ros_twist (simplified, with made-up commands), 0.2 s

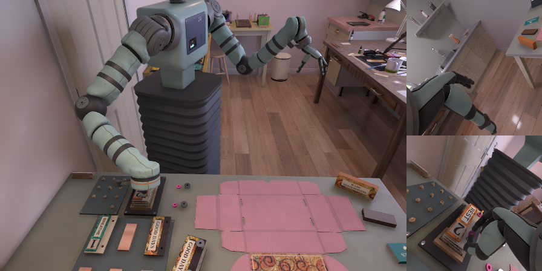R 96 -508 886, -20 -7 -98, -34 94 0, 5, tips 15 26 91, 15 49 92, 6 37 56. L 525 183 1116, 0 0 -100, -100 0 0, 81, tips 13 10 103, 18 -89 104, 3 -90 105. Base. Camera 525 -971 1519, -34 75 -57, 92 40 -3

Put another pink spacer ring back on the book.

right_twist: {linear: {x: -0.003, y: -0.002, z: -0.030}, angular: {x: 0.00, y: 0.00, z: 0.00}}
right_gripper: {position: 0.000}
right_thumb: {thumb_x: 0.000, thumb_y: 0.000, thumb_z: 0.000}
right_index: {index_x: 0.000, index_y: 0.000, index_z: 0.000}
right_middle: {middle_x: 0.000, middle_y: 0.000, middle_z: 0.000}
left_twist: {linear: {x: 0.000, y: 0.000, z: 0.000}, angular: {x: 0.00, y: 0.00, z: 0.00}}
left_gripper: {position: 0.081}
left_thumb: {thumb_x: 0.000, thumb_y: 0.000, thumb_z: 0.000}
left_index: {index_x: 0.000, index_y: 0.000, index_z: 0.000}
left_middle: {middle_x: 0.000, middle_y: 0.000, middle_z: 0.000}
cmd_vel: {linear: {x: 0.000, y: 0.000}, angular: {z: 0.00}}
